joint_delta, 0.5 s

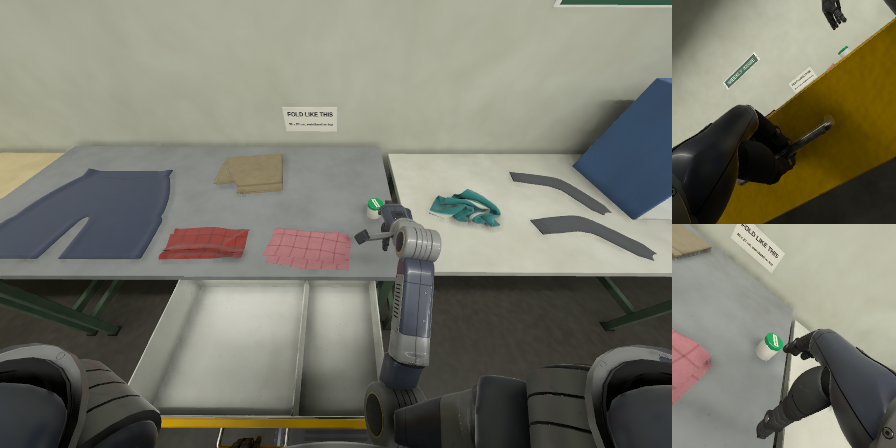R joints -65 22 65 112 -15 -65 -9, 528 -139 976, 31 0 -95, 95 0 31, 96, tips 15 -12 123, 21 101 126, 4 106 125, -13 107 122, -28 105 102. L joints -26 -47 -33 48 -133 -101 160, 50 194 745, 76 0 -65, -65 1 -76, 0, tips 16 -40 124, 22 -50 125, 4 -45 124, -12 -51 121, -27 -55 110. Torso joints 636. Base. Head 0 50. Camera 109 2 1493, 64 0 -77, 0 -100 0

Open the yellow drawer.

R499499500501501500500499t500500500i500505498m500500500r500500500l500500500 L517498483472498473514500t503473487i497515493m500504497r501501499l502506498 B500500500
